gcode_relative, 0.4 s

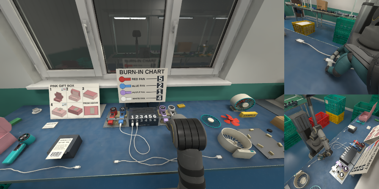R 317 -169 -2, 1 -57 -82, -100 -2 0, 2, tips 15 28 90, 15 48 92, 5 37 60. Base. Camera 29 155 617, 85 -4 -53, -4 -100 0

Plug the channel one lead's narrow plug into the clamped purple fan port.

G91 G1 X4.6 Y3.3 Z27.6 A0.0 B0.0 C0.0 S0.0
M100 (thumb) -0.4 -2.5 1.6
M100 (index) -0.9 2.7 2.0
M100 (middle) 0.1 0.1 -2.9
